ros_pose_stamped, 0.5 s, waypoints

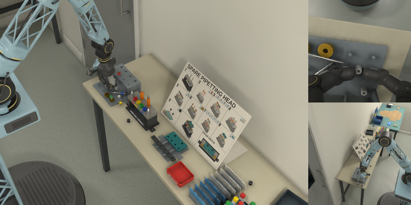R 588 65 17, 0 3 -100, -10 99 3, 12, tips 0 -19 158, 30 124 157, 0 16 160, -30 124 158. Base. Camera -86 -1351 1509, 39 57 -72, 82 -57 0
pose: {position: {x: 0.5878, y: 0.0651, z: 0.0174}, orientation: {x: 0.049, y: -0.999, z: -0.017, w: 0.001}}
gripper: {position: 0.0122}
thumb: {thumb_x: 0.0000, thumb_y: -0.0191, thumb_z: 0.1580}
index: {index_x: 0.0303, index_y: 0.1240, index_z: 0.1574}
middle: {middle_x: 0.0000, middle_y: 0.0164, middle_z: 0.1599}
ring: {ring_x: -0.0303, ring_y: 0.1238, ring_z: 0.1578}
base: {forward: 0.0000, left: 0.0000, turn_left: 0.000}

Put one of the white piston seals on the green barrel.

gripper: {position: 0.0000}
thumb: {thumb_x: 0.0000, thumb_y: -0.0142, thumb_z: 0.1564}
index: {index_x: 0.0303, index_y: 0.1197, index_z: 0.1607}
middle: {middle_x: 0.0000, middle_y: 0.0077, middle_z: 0.1569}
ring: {ring_x: -0.0303, ring_y: 0.1199, ring_z: 0.1607}
